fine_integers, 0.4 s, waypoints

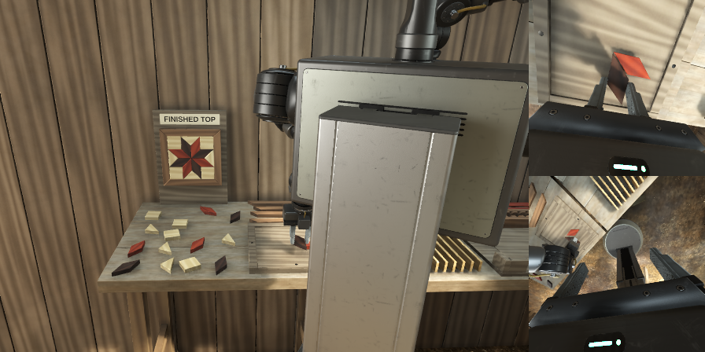R 317 13 453, 0 0 -100, 0 -100 0, 110. L 292 281 66, 19 12 -97, 51 -86 0, 34. Base. Camera -673 -91 654, 83 43 -35, 46 -89 2
31669,1255,45277,31413,-12,-10,11000,29246,28106,6593,-29514,-8140,-3389,3362,0,0,0

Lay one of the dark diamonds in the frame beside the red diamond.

31722,1228,45286,31416,-8,-16,11000,29423,28198,4393,-29485,-8194,-3398,0,2,0,-2
